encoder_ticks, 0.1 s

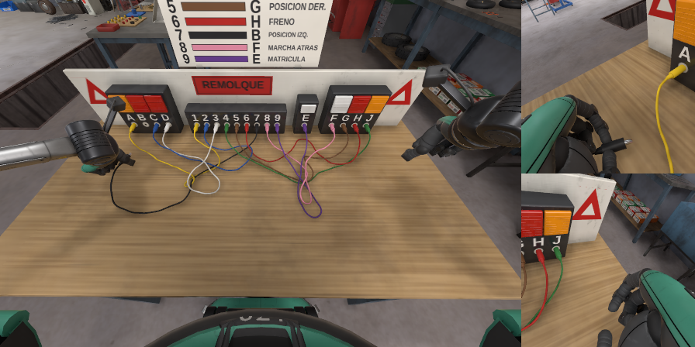R joints 110 92 -103 136 -129 80 -78, 436 -349 138, 20 17 -97, 64 -77 0, 13, tips 17 27 106, 18 66 108, 6 43 74, -10 40 66, -22 39 59. L joints 109 77 -122 120 -141 81 -40, 482 392 45, 36 -7 -93, -20 -98 -1, 0, tips 17 -34 106, 20 -56 108, 6 -43 67, -10 -40 59, -21 -40 54. Torso joints 255. Base. Head 0 46. Camera 128 0 451, 61 0 -79, 0 -100 0
3294,3099,872,3592,580,2963,1158,13,17,27,106,18,66,108,6,43,74,-10,40,66,-22,39,59,3288,2922,659,3418,449,2968,1597,0,17,-34,106,20,-56,108,6,-43,67,-10,-40,59,-21,-40,54,255,0,0,2048,2048,2569

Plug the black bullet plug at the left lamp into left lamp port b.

3294,3099,872,3592,580,2963,1158,13,17,27,106,18,66,108,6,43,74,-10,40,65,-21,39,59,3287,2922,658,3417,449,2968,1598,0,19,-43,101,21,-47,103,7,-43,65,-10,-41,57,-21,-41,52,255,0,0,2048,2048,2568
